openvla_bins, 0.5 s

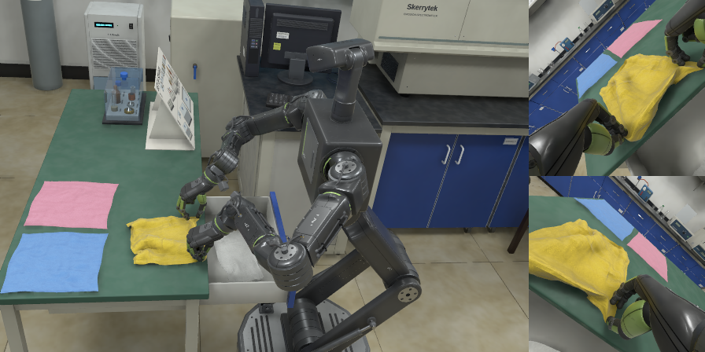R -236 128 1785, -8 84 54, -98 3 -20, 20, tips 15 29 125, 24 63 125, 6 64 125, -10 40 66, -22 39 60. L -189 234 1599, -10 83 55, 99 11 2, 0, tips 14 -42 124, 26 -46 124, 7 -47 126, -10 -43 56, -22 -42 51. Base. Camera 1918, 9 -83 -55

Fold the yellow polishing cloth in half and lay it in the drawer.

128 128 128 128 128 128 0 128 134 128 128 121 128 128 123 128 128 128 128 128 128 128 128 128 128 128 128 128 0 128 128 128 128 128 128 128 128 128 128 128 128 128 128 128 128 128 128
